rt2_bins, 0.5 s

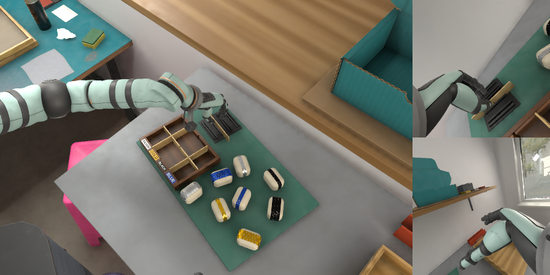R 451 -254 400, 69 56 -45, 67 -73 12, 81, tips 13 -10 103, 18 89 104, 3 90 105. L 651 225 52, 8 1 -100, -99 -11 -8, 13, tips 13 -26 104, 17 -52 105, 4 -52 105. Base. Camera 406 -331 863, 20 52 -83, 90 -43 -6

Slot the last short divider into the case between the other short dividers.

0 128 128 128 128 128 128 0 128 128 128 128 128 128 128 128 128 128 128 120 128 126 128 214 128 128 128 128 128 128 128 128 128 128 128 128
